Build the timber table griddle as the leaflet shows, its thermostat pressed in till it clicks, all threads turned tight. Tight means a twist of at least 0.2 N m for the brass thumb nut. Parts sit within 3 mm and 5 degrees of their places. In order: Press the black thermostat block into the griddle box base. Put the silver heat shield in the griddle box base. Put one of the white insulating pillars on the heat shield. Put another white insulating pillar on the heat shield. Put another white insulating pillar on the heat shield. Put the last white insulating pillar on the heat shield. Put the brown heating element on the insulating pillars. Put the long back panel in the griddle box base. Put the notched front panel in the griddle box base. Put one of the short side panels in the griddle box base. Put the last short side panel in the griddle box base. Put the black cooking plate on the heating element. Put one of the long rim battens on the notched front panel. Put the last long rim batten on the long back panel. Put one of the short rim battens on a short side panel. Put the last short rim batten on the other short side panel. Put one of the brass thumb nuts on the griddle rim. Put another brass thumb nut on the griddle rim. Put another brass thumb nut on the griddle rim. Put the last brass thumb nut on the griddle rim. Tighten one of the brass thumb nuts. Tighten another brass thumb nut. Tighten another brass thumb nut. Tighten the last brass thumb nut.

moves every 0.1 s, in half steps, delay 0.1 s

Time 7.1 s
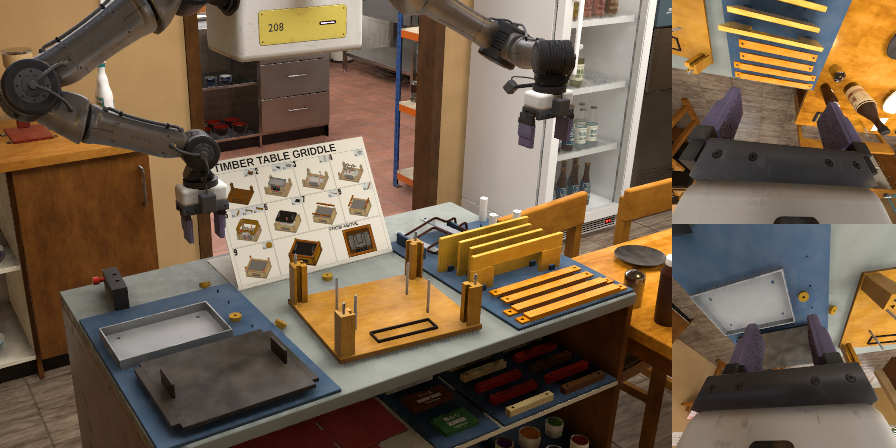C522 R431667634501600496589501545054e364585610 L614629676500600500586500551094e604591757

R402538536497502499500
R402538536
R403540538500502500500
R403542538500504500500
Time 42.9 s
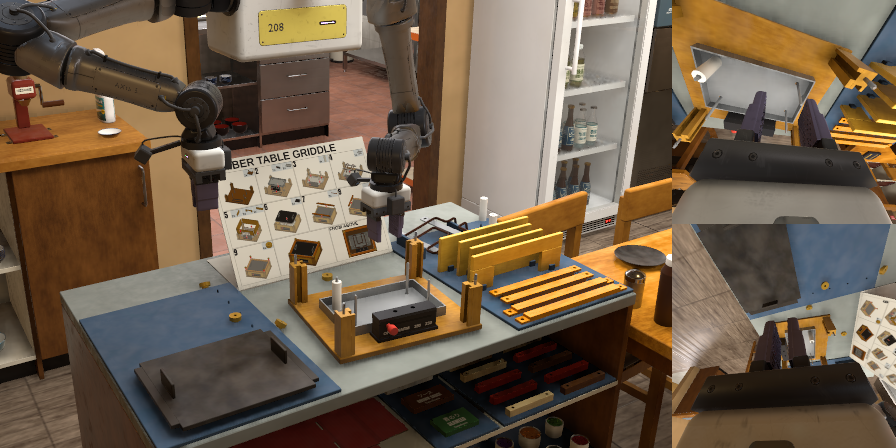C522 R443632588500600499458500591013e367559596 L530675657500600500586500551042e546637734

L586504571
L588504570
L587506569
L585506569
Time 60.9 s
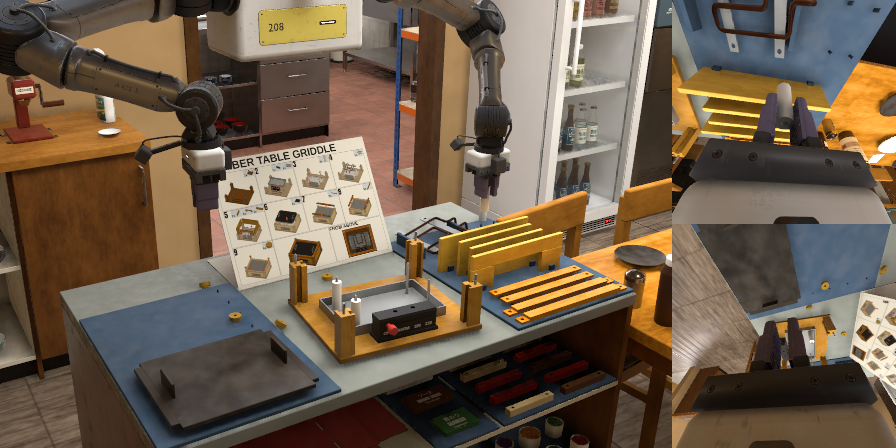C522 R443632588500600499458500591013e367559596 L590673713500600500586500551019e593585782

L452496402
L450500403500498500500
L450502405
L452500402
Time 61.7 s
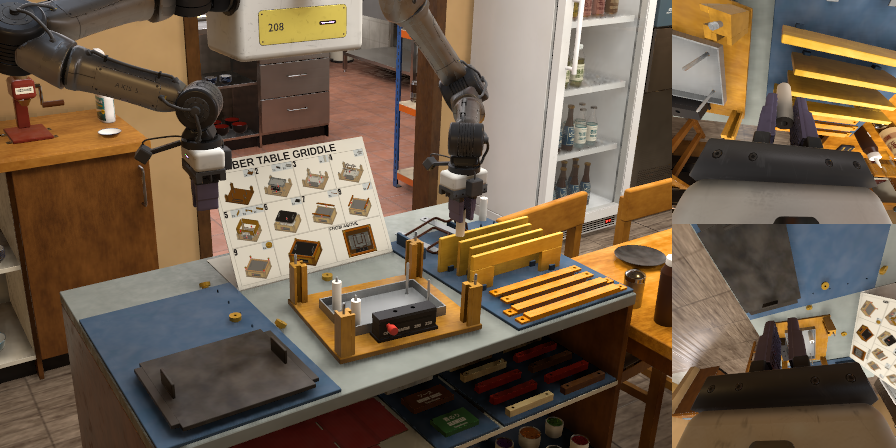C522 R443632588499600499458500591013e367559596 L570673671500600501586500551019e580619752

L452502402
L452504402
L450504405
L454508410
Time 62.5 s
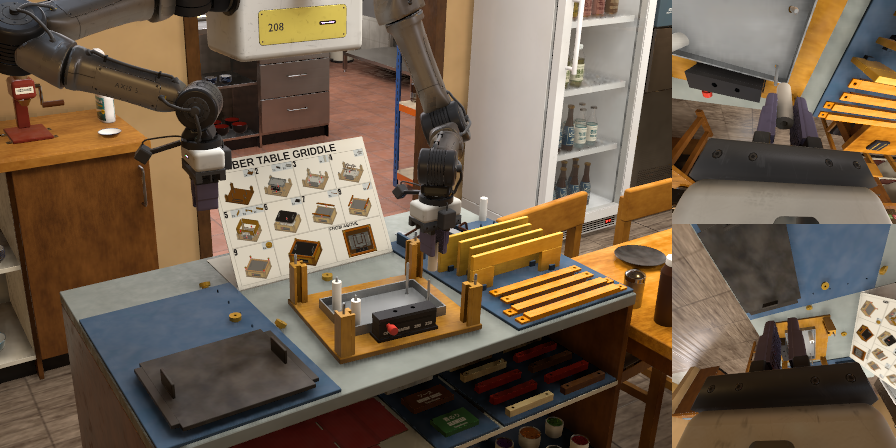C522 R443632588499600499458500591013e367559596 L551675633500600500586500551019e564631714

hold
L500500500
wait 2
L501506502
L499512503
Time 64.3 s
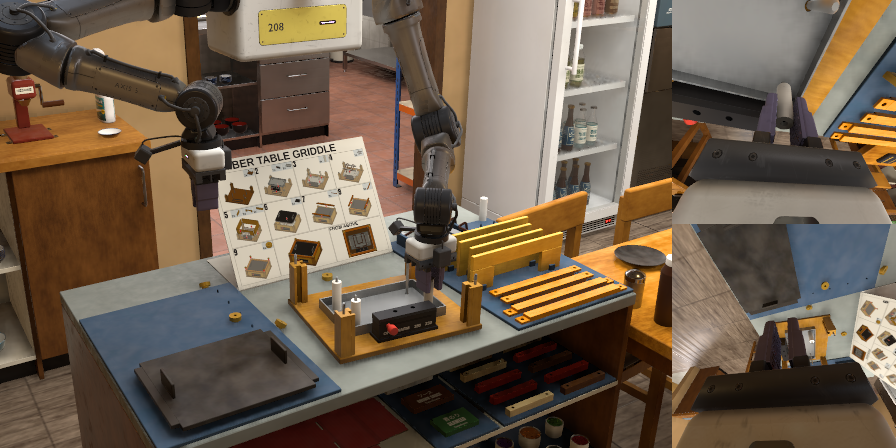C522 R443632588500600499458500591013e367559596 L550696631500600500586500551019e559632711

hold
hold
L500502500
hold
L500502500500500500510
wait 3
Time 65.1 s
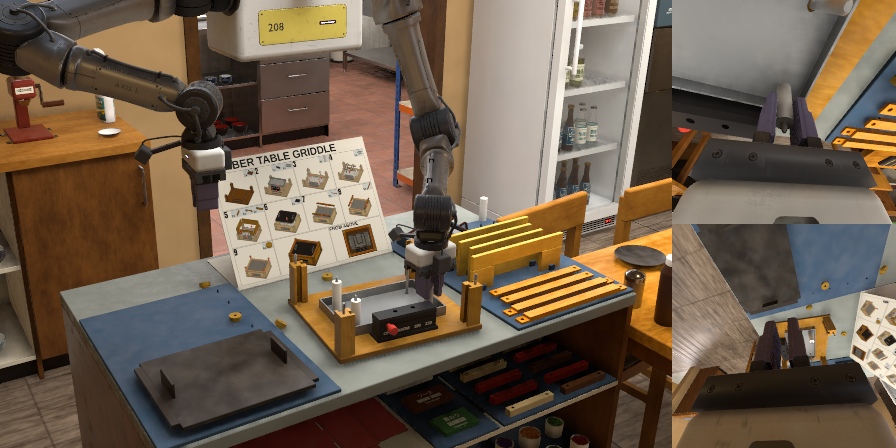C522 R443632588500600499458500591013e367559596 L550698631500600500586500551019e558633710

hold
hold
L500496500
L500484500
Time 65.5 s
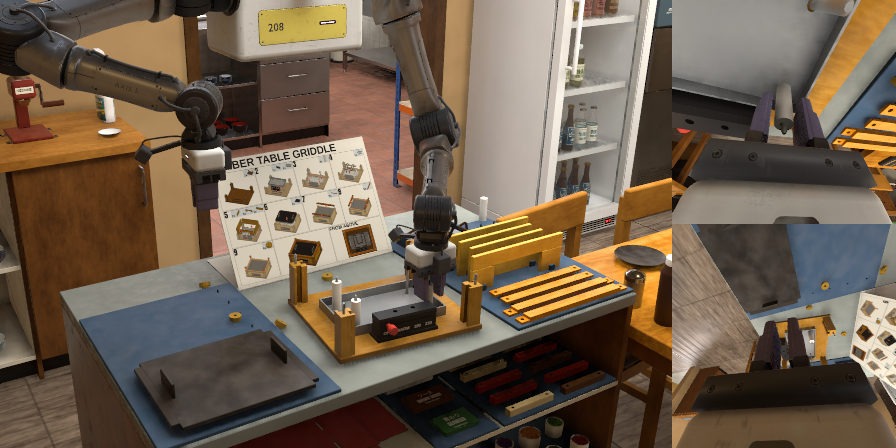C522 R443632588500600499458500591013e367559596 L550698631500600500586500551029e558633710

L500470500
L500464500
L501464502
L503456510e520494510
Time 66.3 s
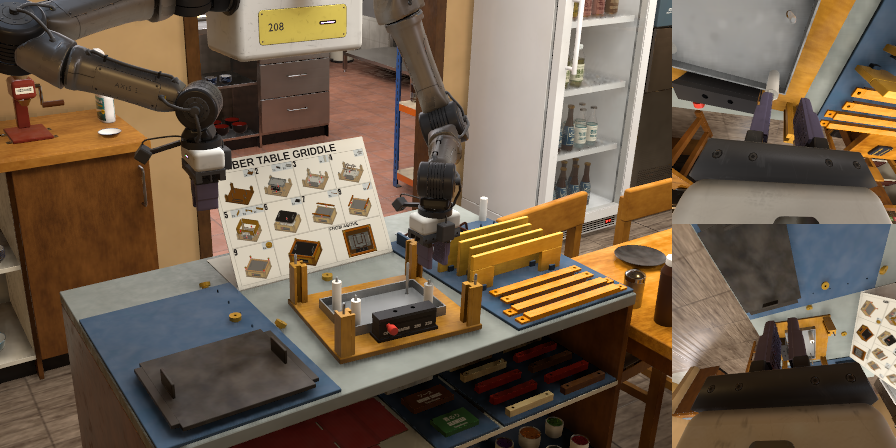C522 R443632588500600499458500591013e367559596 L552681638500600500586500551029e564631717

L538478599
L538490605500500500500
L539498607
L539506607
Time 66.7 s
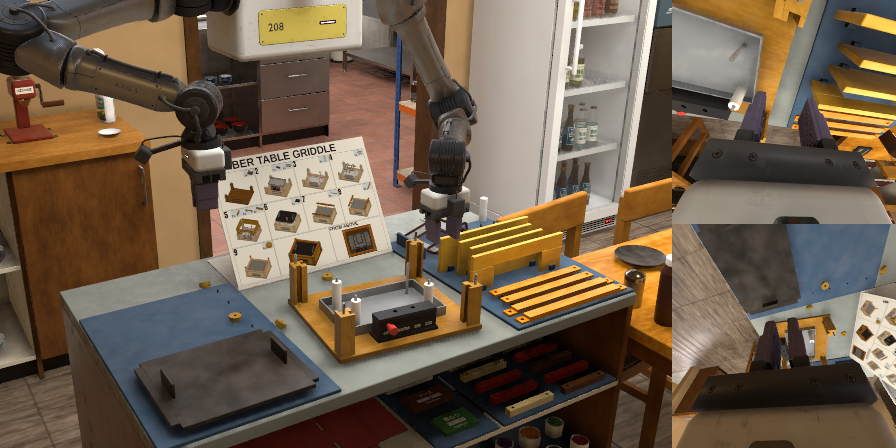C522 R443632588500600499458500591013e367559596 L560677659500600500586500551042e572627737

L540508605
L540510605
L540510605
L539510607
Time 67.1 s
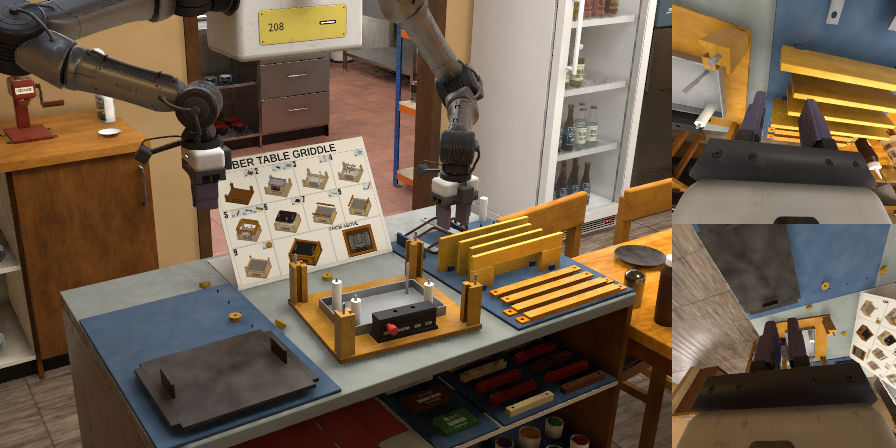C522 R443632588500600499458500591013e367559596 L568679682500600500586500551042e578618758

L538510605
L538510605
L540510605
L540510605
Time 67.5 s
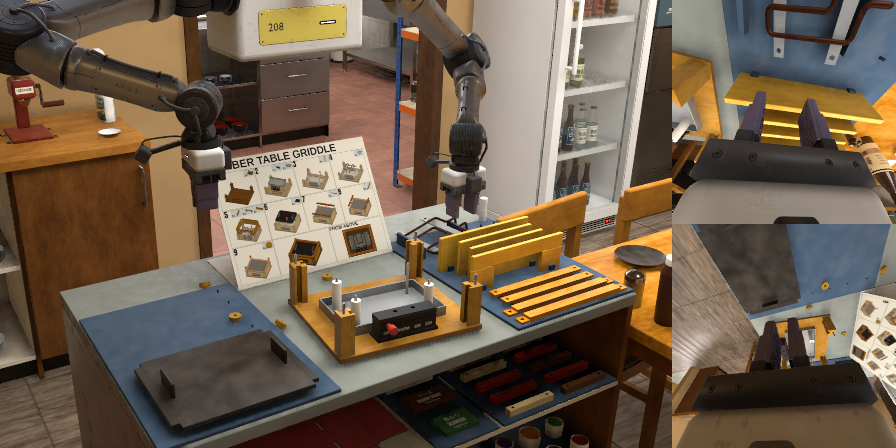C522 R443632588500600499458500591013e367559596 L576681704500600500586500551042e584602776

L540510605
L538510605
L540510605
L540510605e533420510
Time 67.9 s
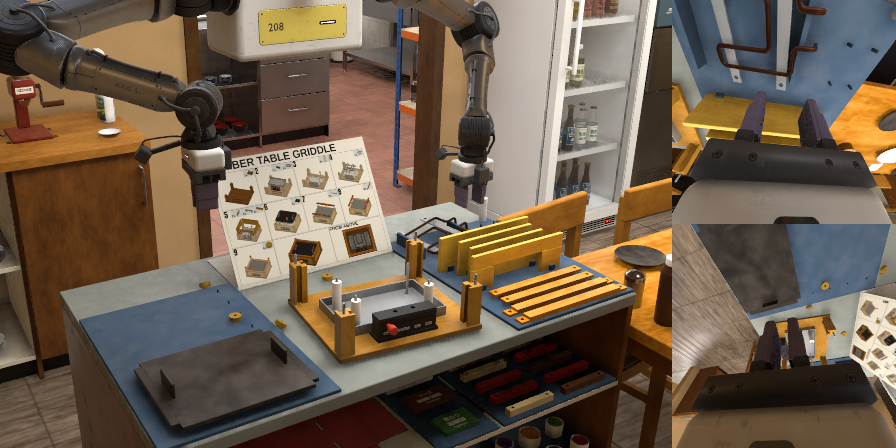C522 R443632588500600499458500591013e367559596 L585683726500600500586500551042e590584785

L540512605e530428503
L538512605e525440498
L538514603e526450490
L536518600e527464481
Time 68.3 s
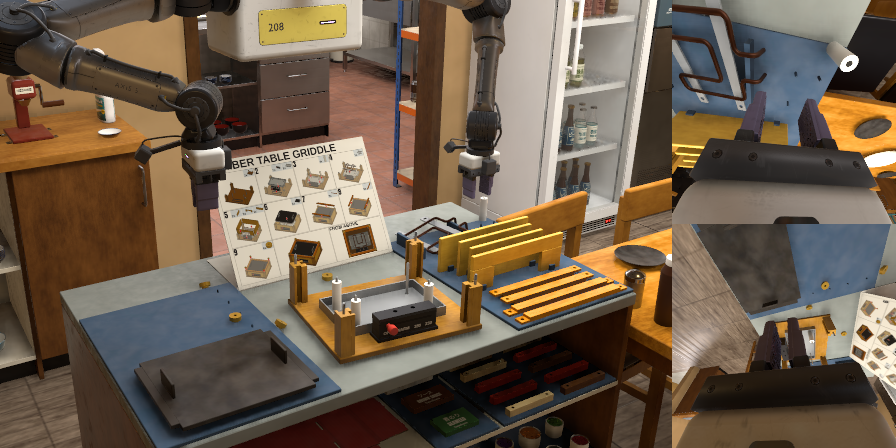C522 R443632588500600499458500591013e367559596 L594686751500600500586500551042e598566786

L536518591e524478477
L526520567e511494488
L515518541e503506495
L504512520
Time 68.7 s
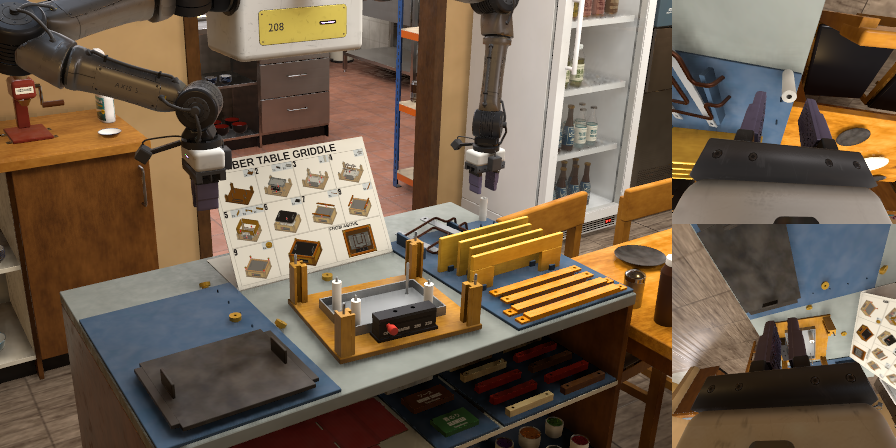C522 R443632588500600499458500591013e367559596 L599689765500600500586500551042e601563783

hold
hold
hold
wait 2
L503510495
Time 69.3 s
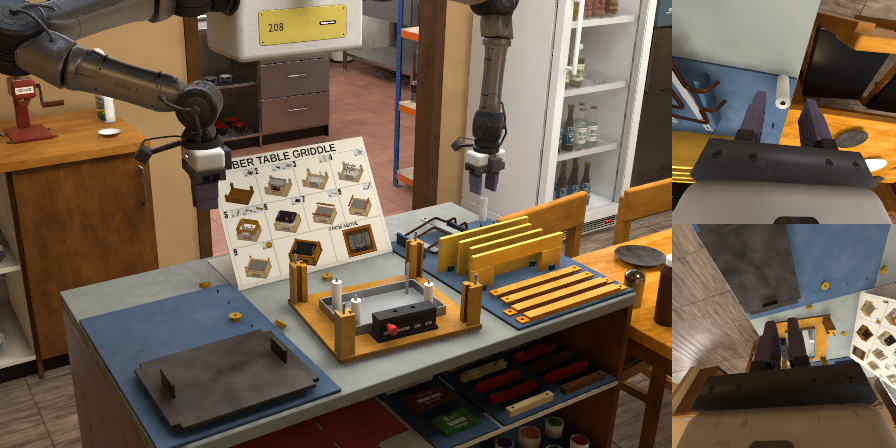C522 R443632588500600499458500591013e367559596 L600690767500600500586500551042e601564783

L505522490
L505536490499500498500
L504542494
L499538498
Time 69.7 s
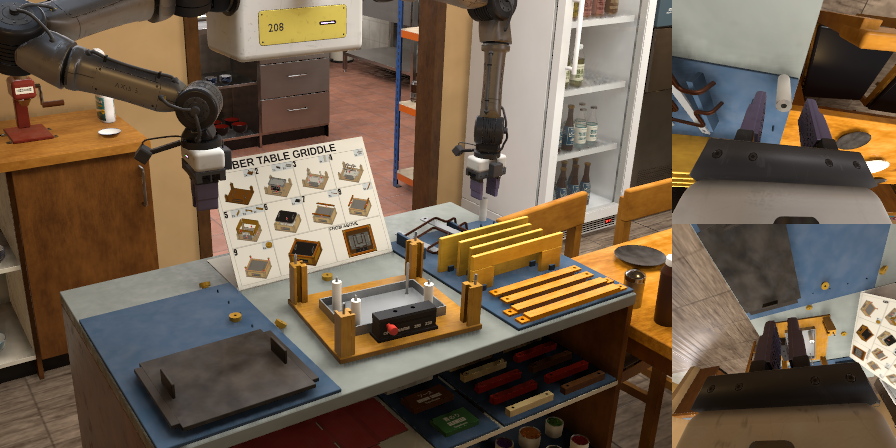C522 R443632588500600499458500591013e367559596 L601695766500600500586500551042e599569784

L501526497
L500514500
hold
hold
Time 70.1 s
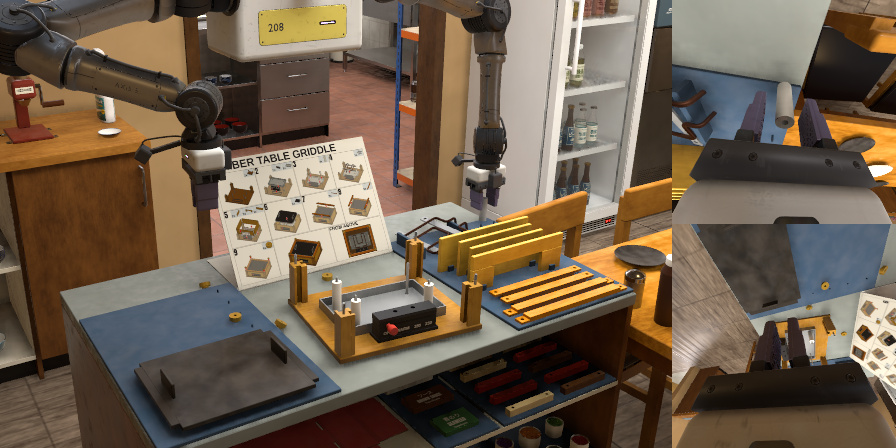C522 R443632588500600499458500591013e367559596 L601701765500600500586500551042e596575784

L500498500500500500460
L500500500500500500460
L500500500500500500460
L500500500
L500500500500500500467
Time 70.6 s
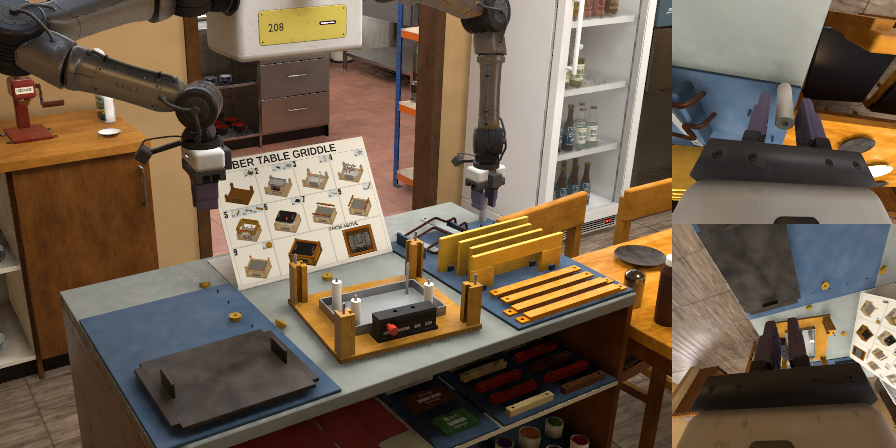C522 R443632588500600499458500591013e367559596 L600701765500600500586500551028e596575784

hold
L500500500
hold
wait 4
L500486500
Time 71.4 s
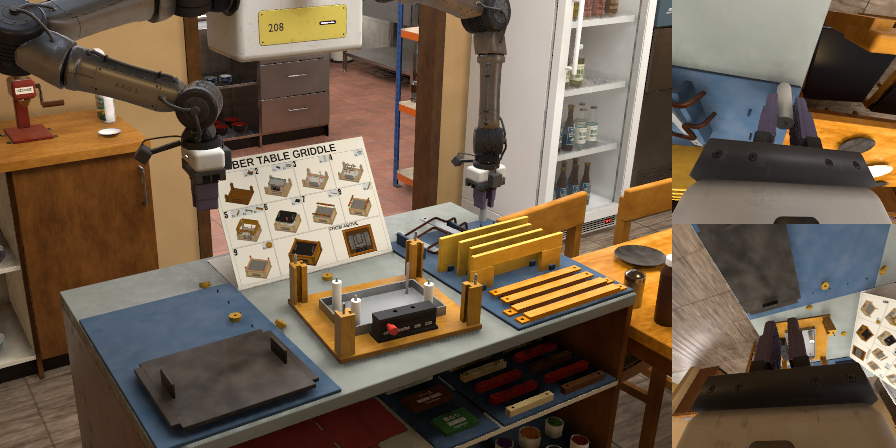C522 R443632588500600499458500591013e367559596 L601701765500600500586500551018e596575784

L500474500
L499468498
L495466491
L487456473
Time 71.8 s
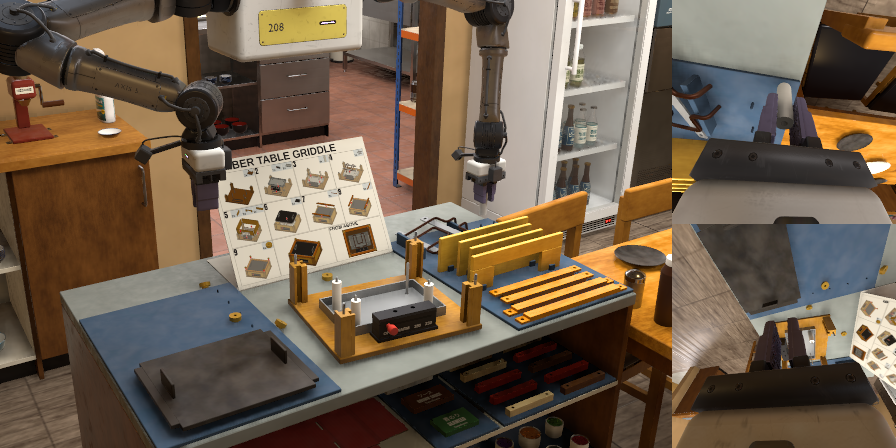C522 R443632588500600499458500591013e367559596 L600695765501600500586499551018e598571784

L474448452
L463450430
L454458416
L452464408
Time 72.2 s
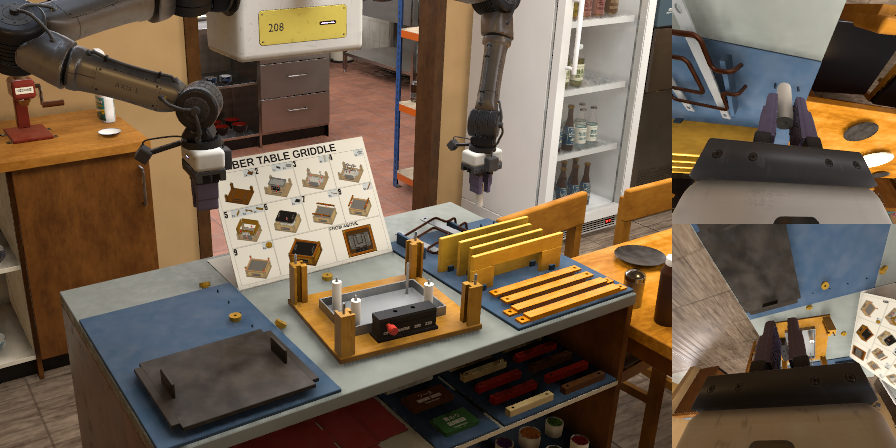C522 R443632588500600499458500591013e367559596 L594685753501600500586499551018e601563782

L451468407
L450474405
L448478405
L448480405
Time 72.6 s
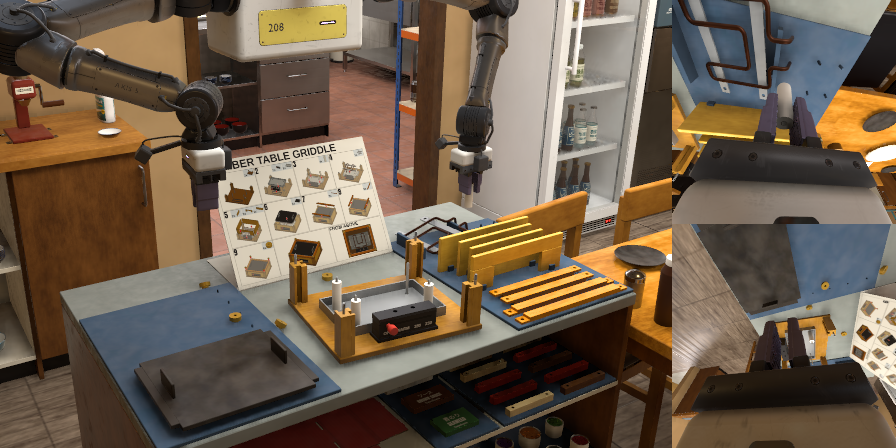C522 R443632588500600499458500591013e367559596 L584679734501600501586499551018e600568783

L448480405
L448480405
L448480405
L450480405
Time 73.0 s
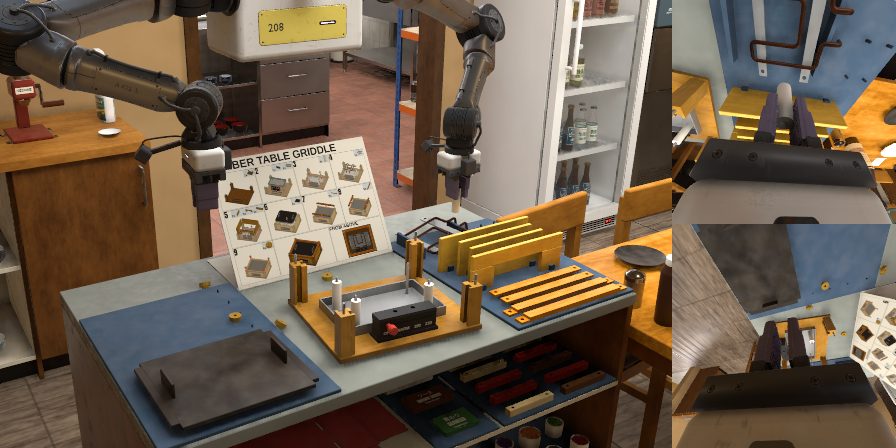C522 R443632588499600499458500591013e367559596 L573674713501600500586499551018e593584782

L450482405499500503500
L448482403
L448480403
L448480403
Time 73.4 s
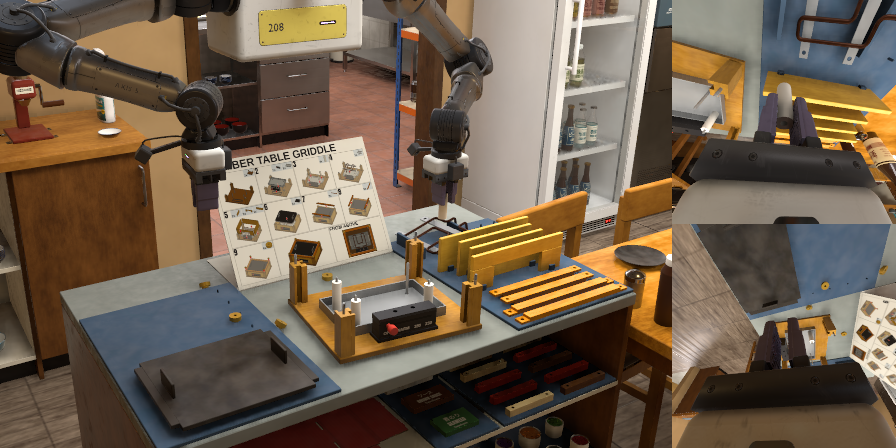C522 R443632588499600499458500591013e367559596 L562670693499600500586501551018e585604772

L450484405
L450488405
L448492403
L448500405
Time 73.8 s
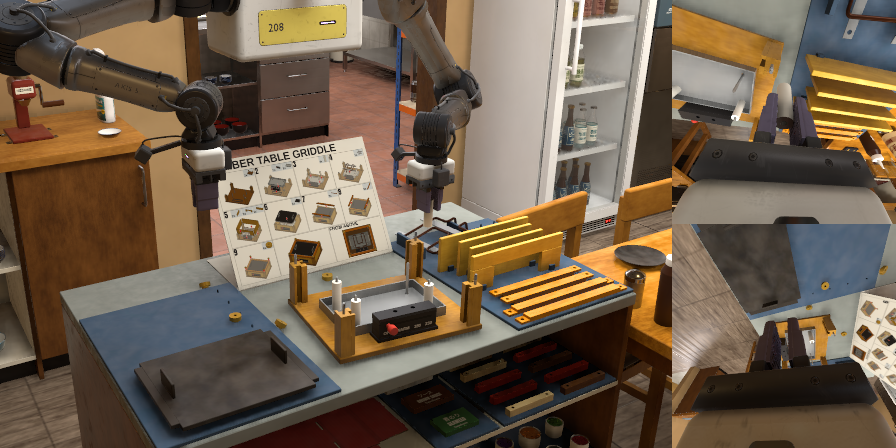C522 R443632588499600499458500591013e367559596 L550667670499600500586500551018e575624748

L452510408
L460526422
L469536443
L481540468
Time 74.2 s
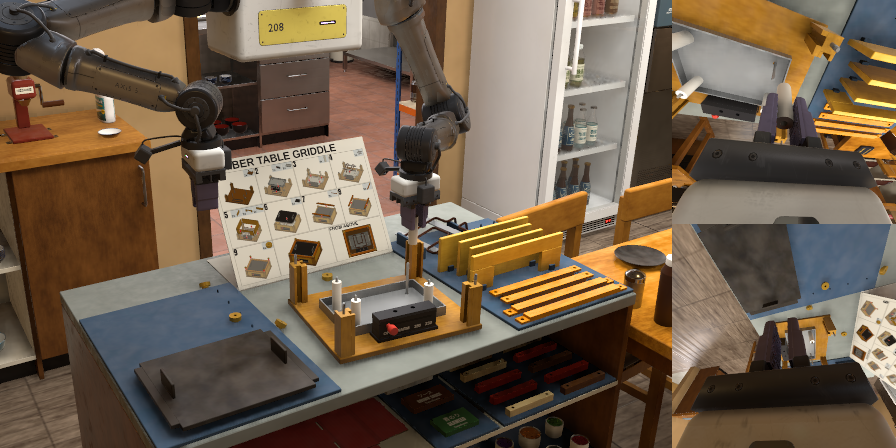C522 R443632588499600499458500591013e367559596 L542671655500600500586500551018e568630734

L491536486
L499520496
L500506500
hold
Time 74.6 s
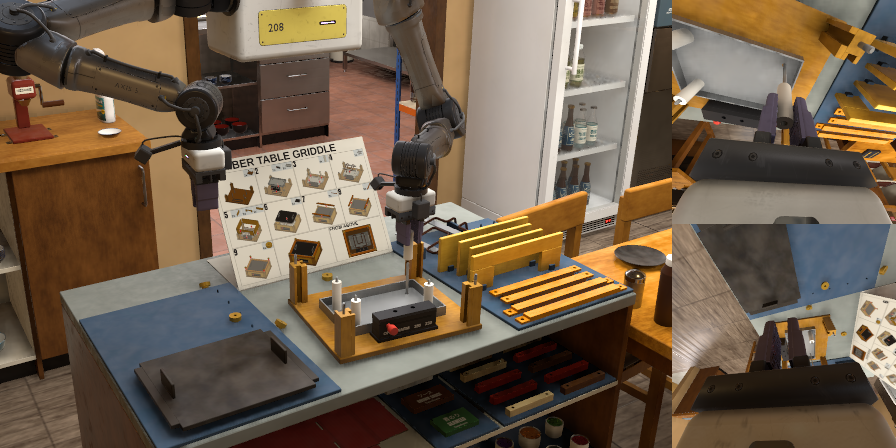C522 R443632588500600499458500591013e367559596 L540677652499600500586501551018e564632730

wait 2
L501506502
L501512502
L501516502
L500518500
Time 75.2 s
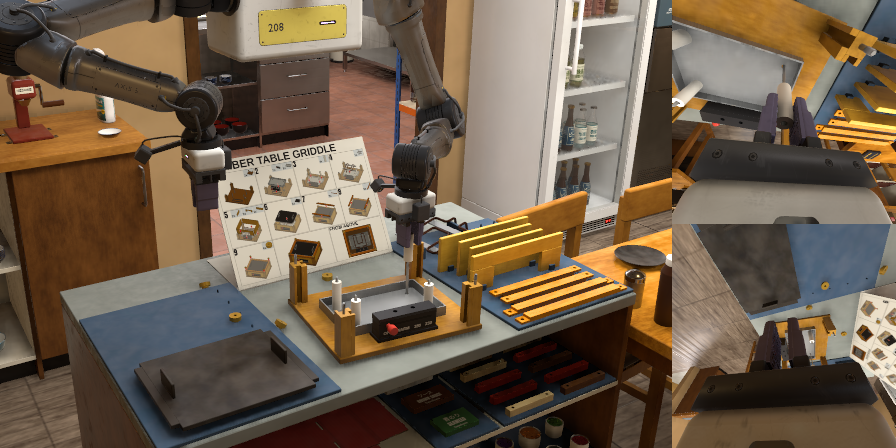C522 R443632588500600499458500591013e367559596 L540678652499600500586501551018e564632730

L500522500
L500526500
L500532500
L500538500
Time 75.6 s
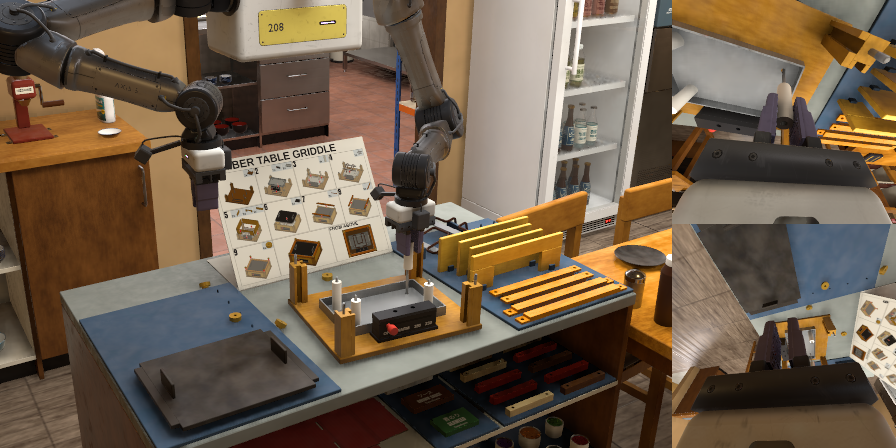C522 R443632588500600499458500591013e367559596 L540683652499600500586501551018e563632730

L498540501
L500540500
L500540500
L500538500e498500492
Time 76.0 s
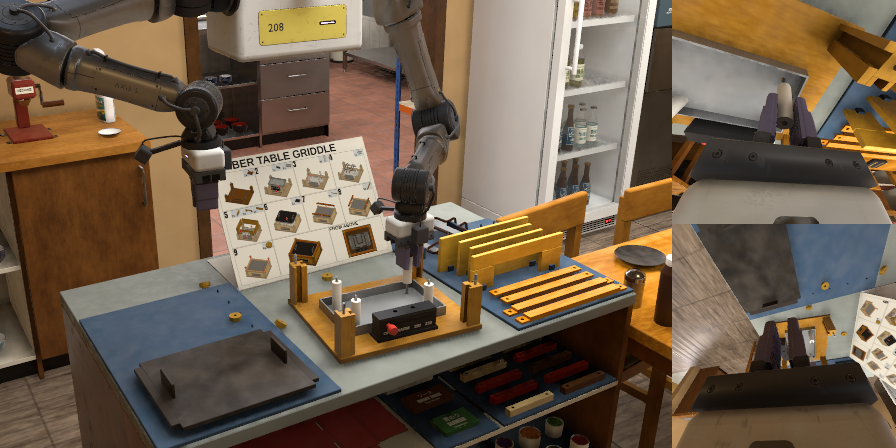C522 R443632588500600499458500591013e367559596 L540692652499600500586501551018e561633730

L500530500
L502520499
L500512500
hold
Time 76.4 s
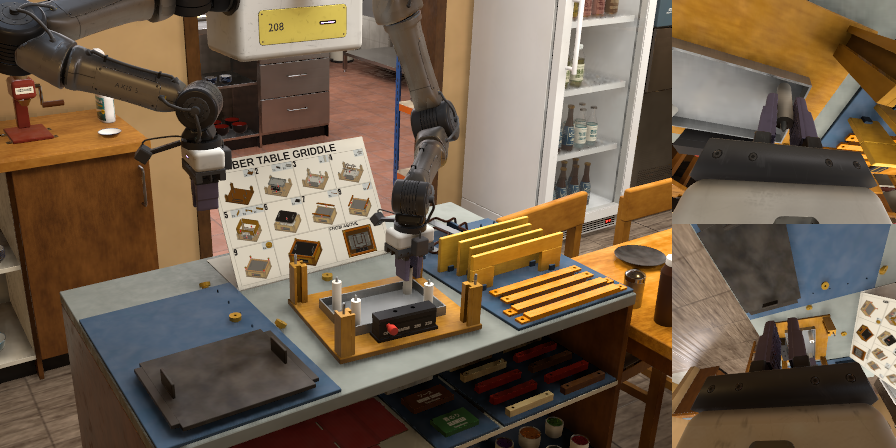C522 R443632588500600499458500591013e367559596 L540698652499600500586501551018e561633729

hold
L500500500
hold
hold
hold
L500500500500500500511
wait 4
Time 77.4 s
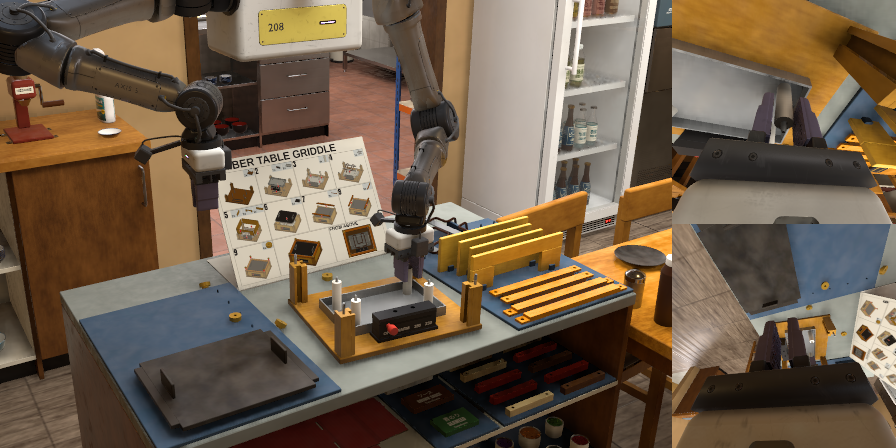C522 R443632588500600499458500591013e367559596 L540698652499600500586501551029e561633729

L500488500
L500474500
L500466500
L500466500
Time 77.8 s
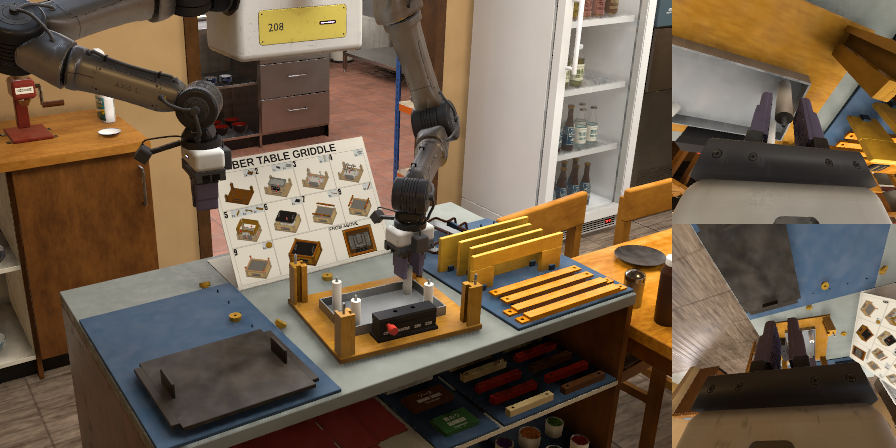C522 R443632588500600499458500591013e367559596 L540695652499600500586501551029e561633729

L501458502500502500500
L502448506502504499500
L506436517501508497500
L509432529501514497540
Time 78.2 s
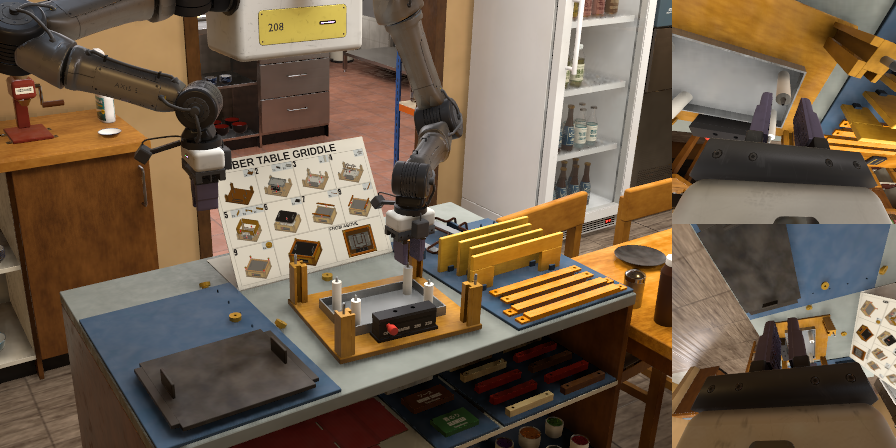C522 R443632588500600499458500591013e367559596 L540686652500600500587500550029e563632730

L514442544503524497540
L517460553503530497540
L518480562505534496540
L520494567505536496540
